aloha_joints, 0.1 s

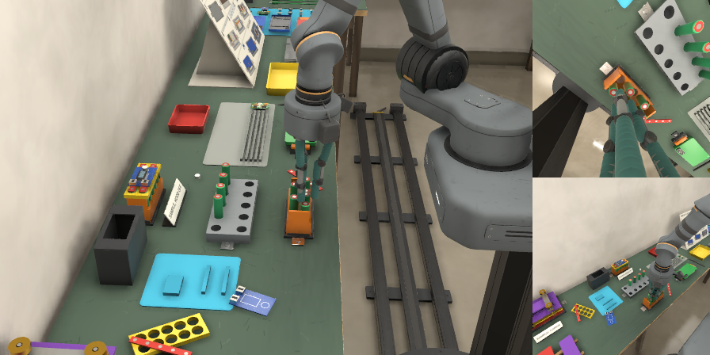R joints 52 -81 15 136 -10 32 -67, 383 -4 84, 3 0 -100, 100 -1 3, 19. Torso joints 722. Base. Camera 388 1011 762, 6 -84 -54, -100 -7 0
[0.912, -1.418, 0.261, 2.381, -0.175, 0.554, -1.171, 0.14, 0.722, 0.000, 0.000, 0.000]

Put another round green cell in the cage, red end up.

[0.912, -1.417, 0.260, 2.381, -0.175, 0.555, -1.171, 0.25, 0.722, 0.000, 0.000, 0.000]
